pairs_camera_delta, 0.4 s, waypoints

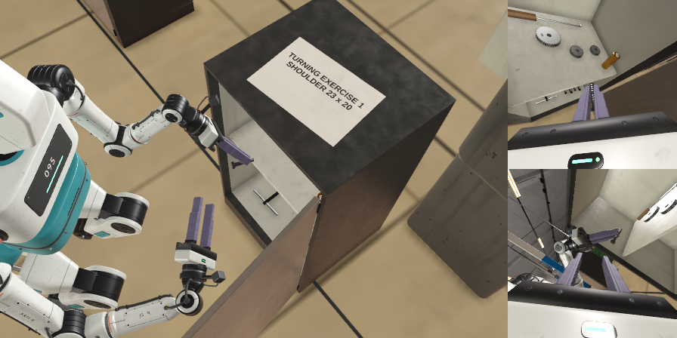R -135 98 1316, 10 -93 36, 43 37 82, 50. L -25 -30 1420, 72 51 47, 25 44 -86, 8. Camera 1878, -1 -48 -88

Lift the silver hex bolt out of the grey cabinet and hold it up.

R: position x=+16 y=-18 z=+28 rotation rx=+8.2 ry=-14.0 rz=+0.7 | L: position x=-27 y=+30 z=-44 rotation rx=-5.9 ry=+10.2 rz=+7.7 grip=-8
